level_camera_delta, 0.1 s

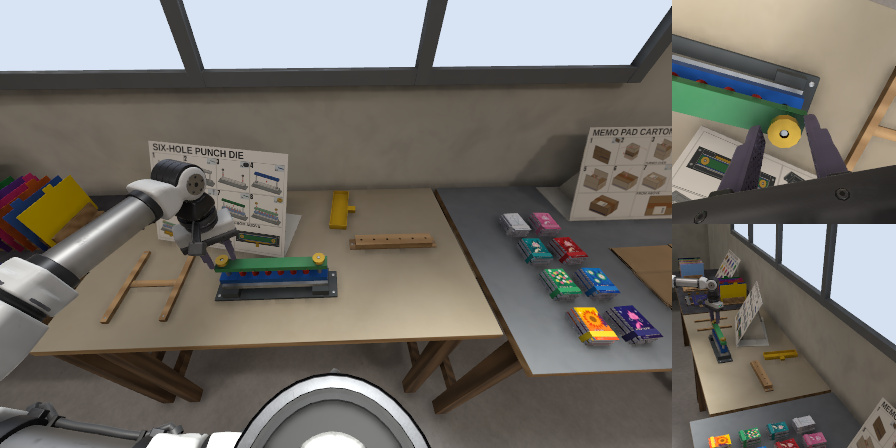R -271 482 367, 0 100 0, -86 0 -52, 39. Base. Camera 610, 0 71 71, 100 0 0

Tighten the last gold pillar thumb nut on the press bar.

R500500500500446500500 B500500500
